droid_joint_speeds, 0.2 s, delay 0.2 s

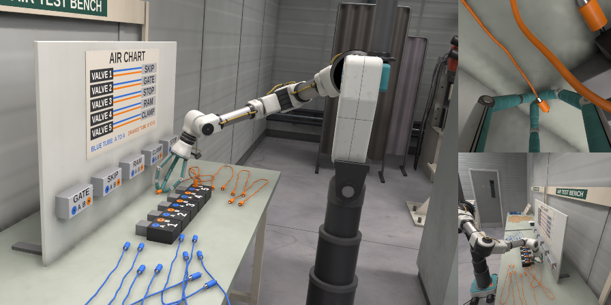R joints 56 53 -80 92 64 -49 -65, 663 -278 14, 35 23 -91, -33 94 11, 8, tips 0 -4 200, 10 8 199, -13 7 200. Torso joints 484. Base. Camera 81 1217 607, 21 -94 -26, -97 -24 7

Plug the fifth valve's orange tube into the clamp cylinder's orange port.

[0.06, 0.19, 0.05, 0.28, 0.04, -0.13, 0.06, 0.94, 0.000, 0.014, -0.006, -0.021, -0.012, -0.011, 0.018, -0.013, -0.007, 0.000, 0.000, 0.000, 0.00]
